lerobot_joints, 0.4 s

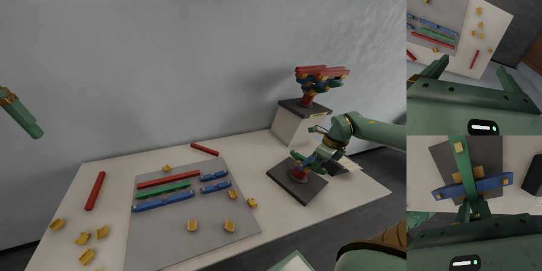R joints 93 100 -102 91 -116 89 -44, 302 -625 140, -1 0 -100, 15 -99 0, 21. L joints 141 41 -116 90 163 -119 84, 471 249 440, 0 0 -100, 0 100 0, 110. Torso joints 350. Base. Head -23 38. Camera 141 -34 599, 73 -31 -62, -39 -92 0
{"right_j1.pos": 92.9, "right_j2.pos": 100.0, "right_j3.pos": -102.0, "right_j4.pos": 91.3, "right_j5.pos": -116.0, "right_j6.pos": 89.2, "right_j7.pos": -43.6, "right_grip.pos": 19, "left_j1.pos": 141.5, "left_j2.pos": 41.0, "left_j3.pos": -115.6, "left_j4.pos": 90.1, "left_j5.pos": 163.1, "left_j6.pos": -119.2, "left_j7.pos": 83.8, "left_grip.pos": 100, "t1.pos": 350.0, "forward.pos": 0.0, "left.pos": 0.0, "turn_left.pos": 0.0, "pan.pos": -22.9, "tilt.pos": 37.9}

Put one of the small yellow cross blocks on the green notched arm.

{"right_j1.pos": 92.8, "right_j2.pos": 100.2, "right_j3.pos": -101.2, "right_j4.pos": 91.5, "right_j5.pos": -116.4, "right_j6.pos": 90.2, "right_j7.pos": -44.0, "right_grip.pos": 29, "left_j1.pos": 141.5, "left_j2.pos": 41.0, "left_j3.pos": -115.6, "left_j4.pos": 90.1, "left_j5.pos": 163.1, "left_j6.pos": -119.2, "left_j7.pos": 83.8, "left_grip.pos": 100, "t1.pos": 350.0, "forward.pos": 0.0, "left.pos": 0.1, "turn_left.pos": 0.0, "pan.pos": -22.9, "tilt.pos": 37.9}
